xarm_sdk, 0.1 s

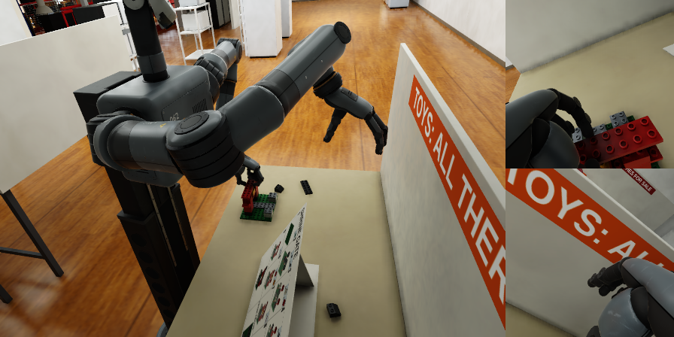R 537 51 1238, 0 0 -100, 100 0 0, 96, tips 17 -13 122, 29 106 123, 6 107 125, -18 107 121. L 144 270 870, 3 -25 -97, -95 -31 6, 14, tips 17 -25 108, 26 -66 109, 6 -44 67, -13 -42 59. Base. Camera 590 -631 1606, -36 76 -55, 92 37 -9
right.set_servo_cartesian([536.9, 50.5, 1238.0, -180.0, 0.0, 90.0])
right.set_gripper_position(850)
right.move_thumb(16.8, -12.7, 121.9)
right.move_index(29.1, 106.0, 123.5)
right.move_middle(5.6, 107.0, 124.6)
right.move_ring(-18.0, 106.8, 121.1)
left.set_servo_cartesian([144.1, 269.7, 869.8, 176.7, -14.2, -71.1])
left.set_gripper_position(122)
left.move_thumb(17.2, -24.8, 108.2)
left.move_index(25.7, -66.2, 109.3)
left.move_middle(5.6, -43.9, 66.9)
left.move_ring(-13.4, -41.6, 59.3)
base.move(0.0, 0.0, 0.0)

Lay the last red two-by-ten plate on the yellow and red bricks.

left.set_servo_cartesian([143.7, 270.7, 864.7, 177.2, -14.1, -71.7])
left.set_gripper_position(0)
left.move_thumb(18.0, -28.0, 107.1)
left.move_index(25.7, -62.2, 107.5)
left.move_middle(5.6, -44.4, 66.4)
left.move_ring(-13.5, -41.6, 59.4)
